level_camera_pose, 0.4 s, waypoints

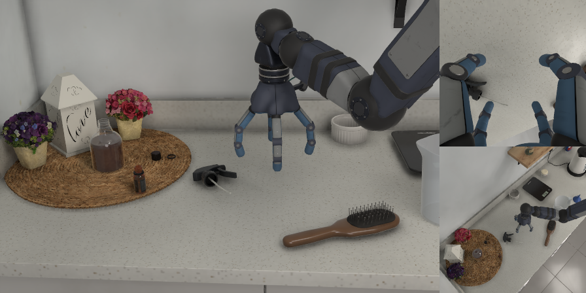R 92 518 1127, 0 100 0, -1 0 -100, 123, tips 0 -70 147, 69 0 147, 0 69 147, -69 0 147. Base. Camera 609, -2 41 91, 100 4 0
R523629532500600500499500400123t500500500i500500500m500500500r500500500 B500500500

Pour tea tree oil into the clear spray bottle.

R503629519500600500512500401097t500511500i482500500m500482500r518500500
